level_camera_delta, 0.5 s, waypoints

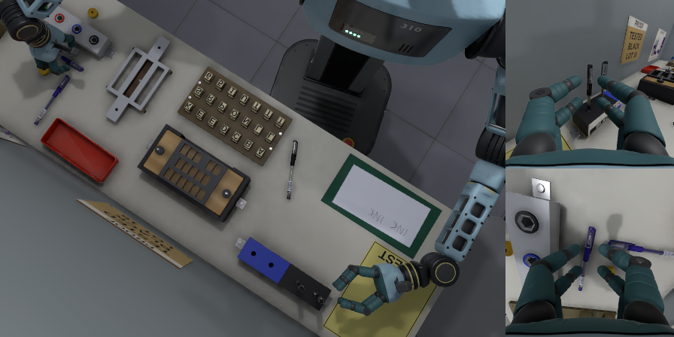R -490 1141 414, -1 100 -1, -36 -1 -93, 23, tips 19 -20 131, 19 20 131, -19 20 131, -19 -19 131. L 190 1057 -156, -97 -1 -24, -24 -2 97, 21, tips 19 18 131, 19 -19 131, -19 -18 131, -19 19 131. Base. Camera 1186, -1 99 11, 100 1 0

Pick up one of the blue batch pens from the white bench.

R504500498501524499500t500500500i500500500m500500500r500501500 L500500500500500500499t500500500i500500500m500500500r500500500 B500500500
